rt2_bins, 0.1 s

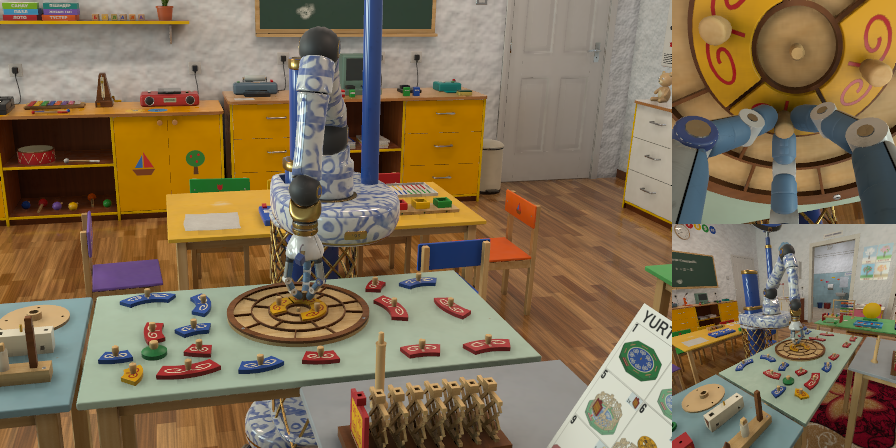R 357 -123 781, 2 -1 -100, -74 -67 -1, 10, tips 0 -14 146, 12 7 146, -10 6 146. Base. Camera 1965 -417 1480, -93 21 -31, 22 98 1

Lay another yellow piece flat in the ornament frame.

0 128 128 128 128 128 128 233 128 127 128 128 128 128 127 129 128 128 128 128
